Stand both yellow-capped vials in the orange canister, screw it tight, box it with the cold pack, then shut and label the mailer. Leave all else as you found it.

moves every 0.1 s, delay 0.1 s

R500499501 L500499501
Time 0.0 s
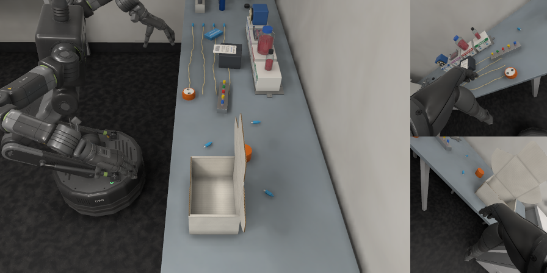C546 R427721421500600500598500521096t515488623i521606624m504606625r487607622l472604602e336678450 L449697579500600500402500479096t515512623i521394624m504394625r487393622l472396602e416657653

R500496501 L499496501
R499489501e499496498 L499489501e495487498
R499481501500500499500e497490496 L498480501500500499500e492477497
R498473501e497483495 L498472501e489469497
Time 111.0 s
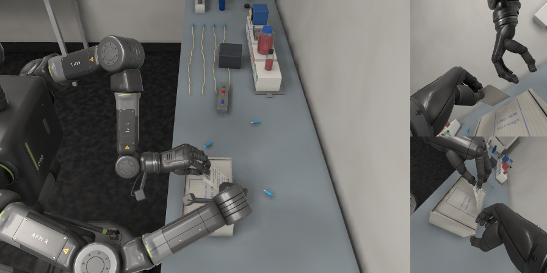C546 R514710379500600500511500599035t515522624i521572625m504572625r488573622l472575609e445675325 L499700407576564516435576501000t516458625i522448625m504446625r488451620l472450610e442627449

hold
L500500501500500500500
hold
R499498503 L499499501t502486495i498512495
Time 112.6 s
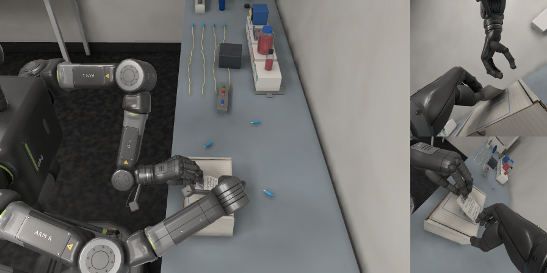C546 R513713391500600500511500599035t515522624i521572625m504572625r488573622l472575609e447676331 L493715408583555511445583501000t515459625i520446626m504445625r488450620l472448610e450652454

R497508533 L495515500t500507500i500494500m500494500r500492500l500493500e503520505
R497504522 L497508500t500511500i500492500m500492501r500491501l500489500
Lt500511499m500495501r500491501l500492500
R499499501 Ll500493500
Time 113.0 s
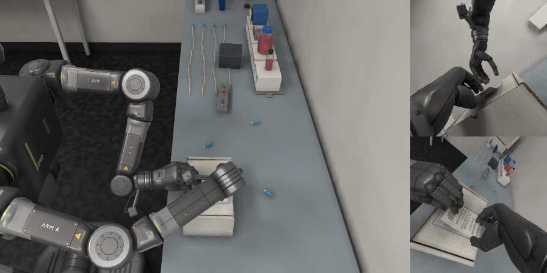C546 R512716401499600500511500599035t515522624i521572625m504572625r488573622l472575609e448678336 L492720408583555511445583501011t515466625i520441626m504439625r488442620l472441610e451658454

Lt500505499
Lt500502500
hold
Lt501500501
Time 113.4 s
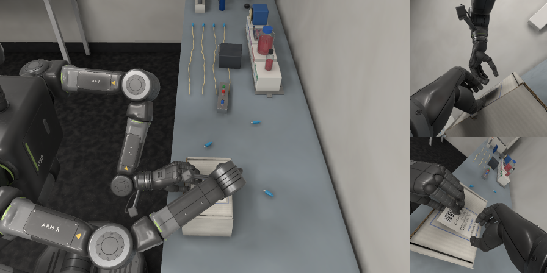C546 R512716401500600500511500599035t515522624i521572625m504572625r488573622l472575609e448678336 L492720407583554511445584501020t515472623i520437626m504437626r488437621l472435610e451658454

R498499501
Lt501499501
hold
Lt500498500
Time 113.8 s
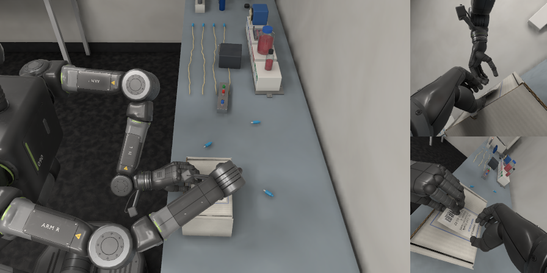C546 R512716402500600500511500599035t515522624i521572625m504572625r488573622l472575609e448678336 L492720407583555511445583501019t515472624i520437626m504437626r488437621l472434610e451658454

hold
hold
R498505500497500500500 Lt501498500
R497513500495500500500
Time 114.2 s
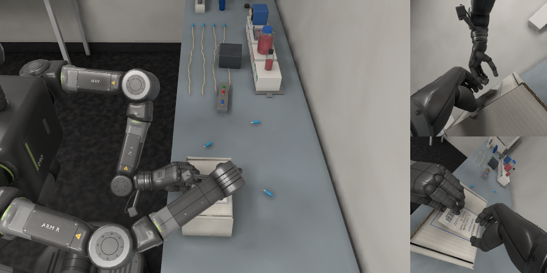C546 R512716401500600500511500599035t515522624i521572625m504572625r488573622l472575609e448678336 L492720407583555511445583501018t515470624i520437626m504437626r488437621l472434610e451658454

R497517501495500500500
R498516501
R498510500
R498503499
